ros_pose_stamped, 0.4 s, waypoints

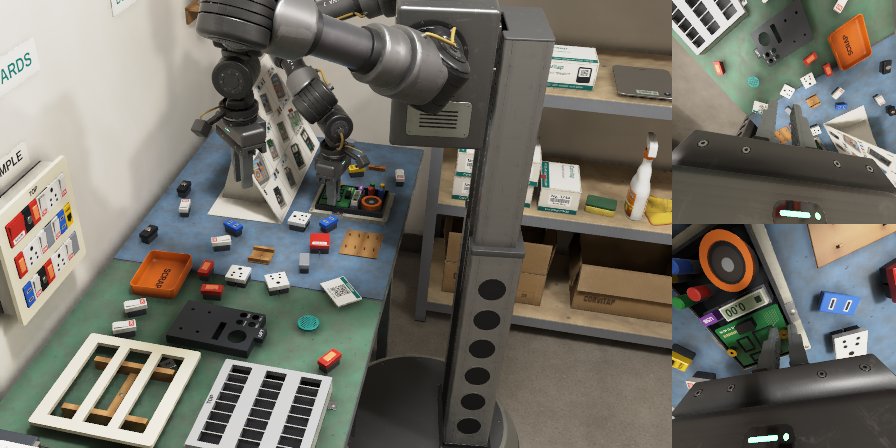R 261 -135 43, 0 0 -100, 31 95 0, 12. L 400 255 324, 0 0 -100, 61 -79 0, 20. Base. Camera 139 1442 1045, 6 -82 -56, -100 -8 2
right_pose: {position: {x: 0.2612, y: -0.1352, z: 0.0433}, orientation: {x: -0.159, y: -0.987, z: 0.000, w: 0.001}}
right_gripper: {position: 0.0124}
left_pose: {position: {x: 0.3997, y: 0.2548, z: 0.3240}, orientation: {x: -0.947, y: -0.320, z: 0.000, w: 0.001}}
left_gripper: {position: 0.0195}
base: {forward: 0.0000, left: 0.0000, turn_left: 0.000}

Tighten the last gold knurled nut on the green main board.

right_pose: {position: {x: 0.2613, y: -0.1351, z: 0.0413}, orientation: {x: -0.592, y: -0.806, z: 0.000, w: 0.000}}
right_gripper: {position: 0.0004}
left_pose: {position: {x: 0.4002, y: 0.2554, z: 0.3254}, orientation: {x: -0.948, y: -0.318, z: -0.001, w: 0.002}}
base: {forward: 0.0002, left: 0.0000, turn_left: -0.001}
